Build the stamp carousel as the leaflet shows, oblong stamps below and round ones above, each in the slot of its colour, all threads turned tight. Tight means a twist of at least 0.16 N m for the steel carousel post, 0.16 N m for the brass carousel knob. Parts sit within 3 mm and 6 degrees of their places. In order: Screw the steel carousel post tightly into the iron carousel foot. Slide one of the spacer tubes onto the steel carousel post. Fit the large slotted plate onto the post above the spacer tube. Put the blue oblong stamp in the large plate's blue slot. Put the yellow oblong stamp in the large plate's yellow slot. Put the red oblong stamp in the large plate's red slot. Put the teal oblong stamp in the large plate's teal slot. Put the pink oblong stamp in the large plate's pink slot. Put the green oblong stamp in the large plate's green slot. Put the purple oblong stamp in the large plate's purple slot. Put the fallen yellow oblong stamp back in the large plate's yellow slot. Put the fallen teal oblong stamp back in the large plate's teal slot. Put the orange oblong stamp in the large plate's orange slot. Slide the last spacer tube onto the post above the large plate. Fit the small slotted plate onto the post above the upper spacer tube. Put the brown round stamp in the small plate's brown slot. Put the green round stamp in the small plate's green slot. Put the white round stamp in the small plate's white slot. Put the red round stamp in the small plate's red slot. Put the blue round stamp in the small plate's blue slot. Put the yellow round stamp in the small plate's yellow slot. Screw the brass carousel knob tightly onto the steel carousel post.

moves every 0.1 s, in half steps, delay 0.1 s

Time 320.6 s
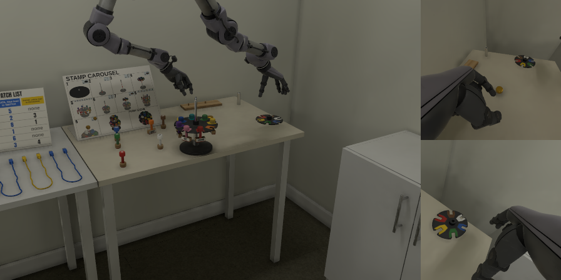C524 R572650734500600500587500549096t515488623i526605624m505606625r484606622l460602603e512566658 L475657752539584462452483414019t515477624i523430626m505456574r489460566l473462560e387578703

hold
L500502500
B500499500
B496494500
L500500500 B488485500
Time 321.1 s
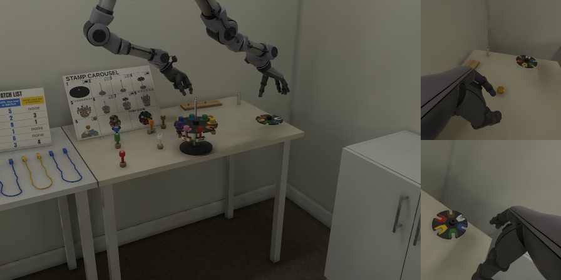C524 R572650734500600500587500549096t515488623i526605624m505606625r484606622l460602603e512566658 L475657753539584463453484413019t515477624i523430626m505456574r489460566l473462560e387578702

B479474500
B471465500
B465457500
B462453500
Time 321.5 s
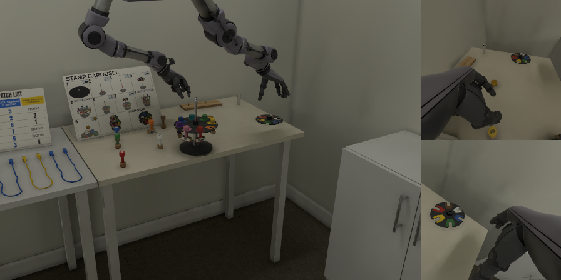C524 R570650719500600500587500549096t515488623i526605624m505606625r484606622l460602603e510566646 L472657738539584463453483413019t515477624i523430626m505456574r489460566l473462560e385578690

B461452500
B462453500
B465456500
B470462500
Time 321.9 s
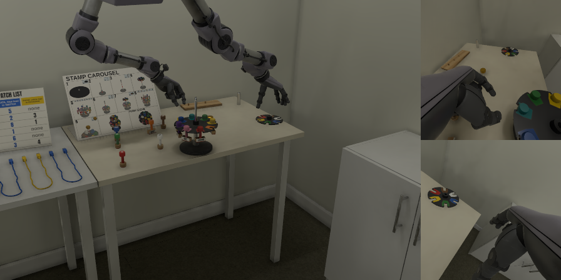C524 R565650692500600500587500549096t515488623i526605624m505606625r484606622l460602603e506566620 L468657711539584463453483413019t515477624i523430626m505456574r489460566l473462560e380578664

B476471501
B485481501
B494492500
hold
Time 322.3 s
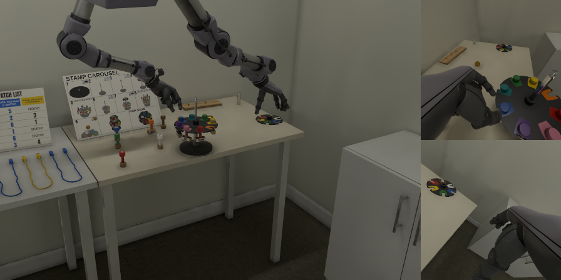C524 R563651678500600500587500549096t515488623i526605624m505606625r484606622l460602603e503566603 L465657697539584463453483413019t515477624i523430626m505456574r489460566l473462560e377578647

hold
hold
hold
hold
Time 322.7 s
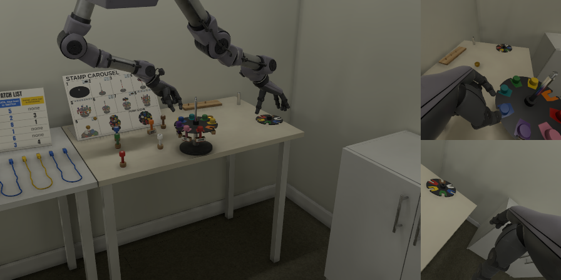C524 R563650679500600500587500549096t515488623i526605624m505606625r484606622l460602603e503566603 L465657698539584463453483413019t515477624i523430626m505456574r489460566l473462560e378578647

L508516490
L514532481
L516532480
L511524488
